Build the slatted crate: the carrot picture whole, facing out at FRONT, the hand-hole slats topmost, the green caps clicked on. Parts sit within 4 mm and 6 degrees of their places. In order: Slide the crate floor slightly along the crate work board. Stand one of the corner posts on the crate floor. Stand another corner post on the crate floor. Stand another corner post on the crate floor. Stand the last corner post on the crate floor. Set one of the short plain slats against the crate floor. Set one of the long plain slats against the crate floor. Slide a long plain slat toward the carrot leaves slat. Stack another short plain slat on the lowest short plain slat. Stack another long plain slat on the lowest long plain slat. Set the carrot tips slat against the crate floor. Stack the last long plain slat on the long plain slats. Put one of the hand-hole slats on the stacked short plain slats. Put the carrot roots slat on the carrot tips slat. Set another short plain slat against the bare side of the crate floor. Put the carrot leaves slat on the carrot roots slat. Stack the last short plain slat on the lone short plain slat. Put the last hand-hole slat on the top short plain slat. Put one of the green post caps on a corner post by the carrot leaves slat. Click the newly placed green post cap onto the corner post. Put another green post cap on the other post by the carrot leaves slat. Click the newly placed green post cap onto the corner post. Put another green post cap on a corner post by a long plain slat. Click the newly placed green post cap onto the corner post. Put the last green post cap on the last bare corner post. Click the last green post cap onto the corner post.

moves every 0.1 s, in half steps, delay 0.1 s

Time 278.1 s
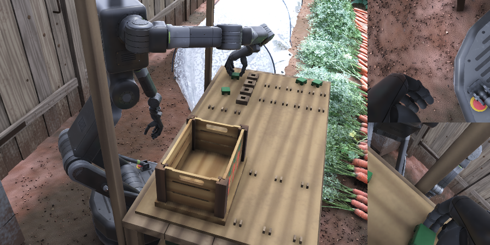C535 R560695626500600500404500526031t515525624i521571625m504571625r488565621l473567609e541626565 L449816670439576479428435476042t515482625i521425625m504425625r488424622l473422609e432691681

hold
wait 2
R498498496
R495498494
hold
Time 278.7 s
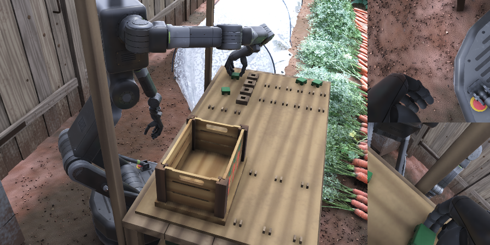C535 R560695626500600500403500526031t516525624i520571625m504571625r488565621l473567609e541626565 L449816670439576479428435476042t515482625i521425625m504425625r488424622l473422609e432691681

hold
hold
R498480500
R498462498
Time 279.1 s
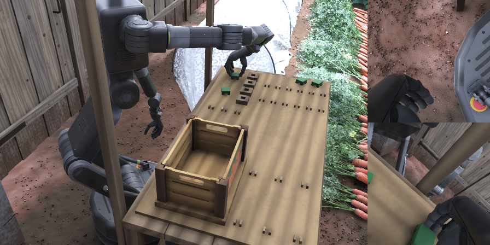C535 R560695625500600500404500526031t516525624i520571625m504571625r488565621l473567609e541625564 L449816670439576479428435476042t515482625i521425625m504425625r488424622l473422609e432691681

R497452488500504500500
R495452474502510502500
R492460451502520502500e511468416
R488472427502532502500e507468382
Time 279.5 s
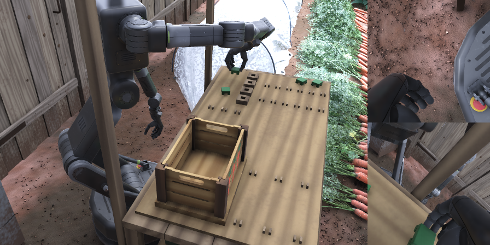C535 R559686623500600501404500529031t516525624i520571625m504571625r488565621l473567609e542621558 L449816670439576479428435476042t515482625i521425625m504425625r488424622l473422609e432691681

R481476402504542502500e497472351
R477472386506548501500t500518496m501493498e479476333
R476470376506554501500e456482324
R474470376506554501500e435486330
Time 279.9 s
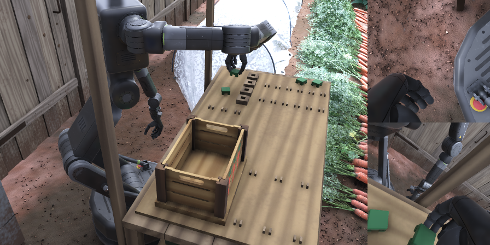C535 R556680604500600503417499556031t515525624i520571625m504571625r488565621l473567609e541614527 L449816670439576479428435476042t515482625i521425625m504425625r488424622l473422609e432691681

R474470378504554502500e418492344
R474470376504556502500e399500352
R474470378504554500500
R474470376504554500500
